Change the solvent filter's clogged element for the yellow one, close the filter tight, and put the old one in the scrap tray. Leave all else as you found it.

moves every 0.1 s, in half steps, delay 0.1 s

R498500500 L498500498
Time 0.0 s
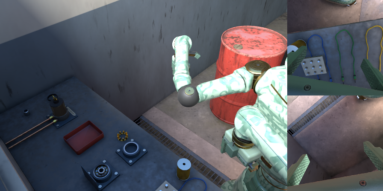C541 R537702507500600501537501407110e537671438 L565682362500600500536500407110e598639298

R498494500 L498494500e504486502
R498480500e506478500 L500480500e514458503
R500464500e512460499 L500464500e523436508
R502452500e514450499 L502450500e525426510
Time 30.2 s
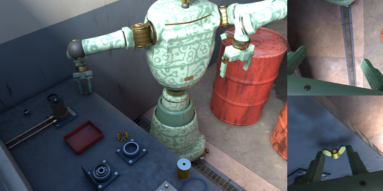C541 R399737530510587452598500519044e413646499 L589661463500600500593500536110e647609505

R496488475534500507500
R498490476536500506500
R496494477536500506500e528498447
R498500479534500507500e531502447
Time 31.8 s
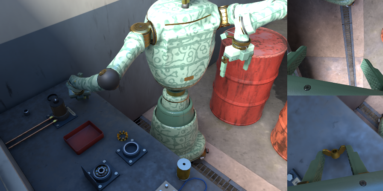C541 R397735515490586550598500520044e455655448 L589661463500600500593500536110e647609505

R497500489533500506500
R495500490534502507500
R497500492536502506500
R497502494533500506500
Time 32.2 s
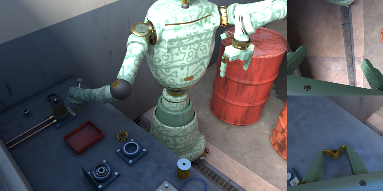C541 R396735514486570570598500519044e467669447 L589661463499600500593501535110e647609505

R498504496520500505500
R500508497507500501500
R499508499
R497508497499500499518
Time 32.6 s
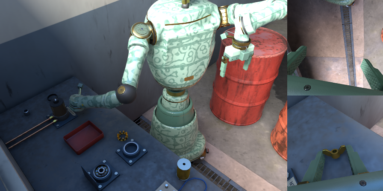C541 R396736513485561578598500519044e471678450 L589661463499600500593501536110e647609505

hold
R498502496500500500500
R500500497
hold
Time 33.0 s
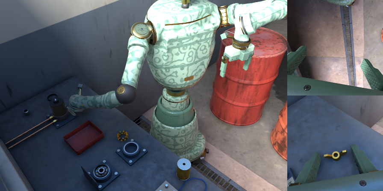C541 R396737513485561578598500519062e471678451 L589661463499600500593501536110e647609505

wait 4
R500500494
hold
hold
hold
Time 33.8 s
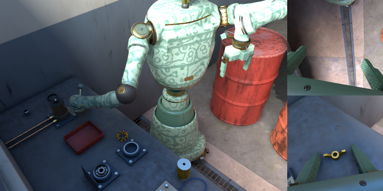C541 R396737513485561578598500519062e471678451 L589661463499600500593501536110e647609505

R500490494484500496500
R500476489469500493500
R500450489463500493500e442390474
R500430489463500493500e438372481
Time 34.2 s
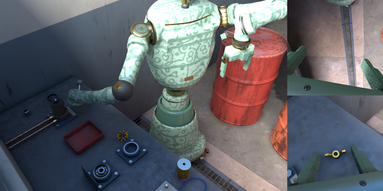C541 R396734512487573567598500520062e468671448 L589661463499600500593501536110e647609504

R501418487463500493500
R498414485464500491500
R494414480464500491500
R485416475463500493533
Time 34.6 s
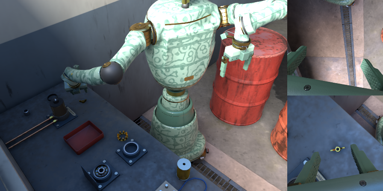C541 R396716510491589545598500520062e460645444 L589661463499600500593500536110e647609505

R472422463463500493500
R457434449463500493500
R445458435461500491500
R437482427464500491500
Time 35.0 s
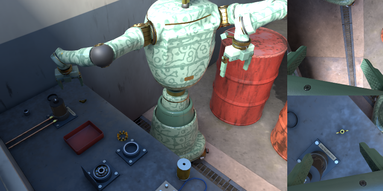C541 R390701502496598519598500520095e453626449 L589661463499600500593501536110e647609505

R429498426473500494500
R431508430483500498500
R443530441
R456552453497502500500
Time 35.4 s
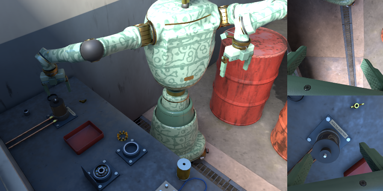C541 R376701488500600501598500520095e442624456 L589661463499600500593501535110e647609505

R474564473
R490566488
R497554494
R498538496
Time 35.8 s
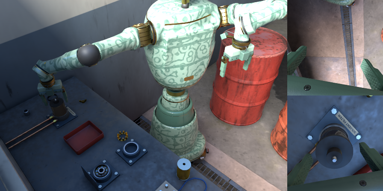C541 R372715484500600501598499519095e437631459 L589661463499600500593501535110e647609505

R500520497
hold
hold
R498498496500500500460
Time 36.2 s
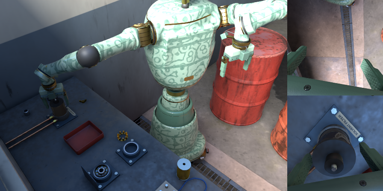C541 R372718484500600501598500519095e436633460 L589661463499600500593501536110e647609505

R498500496500500500460
R498500496500500500460
R500500497500500500490
R500500497500500500490
R500500497500500500490
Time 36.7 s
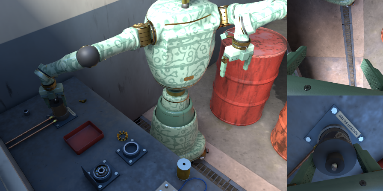C541 R372718484500600500598500519072e436633460 L589661463499600500593501535110e647609505

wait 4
R500484497
R500464497
R500434497e497472509
R500410497e503460506
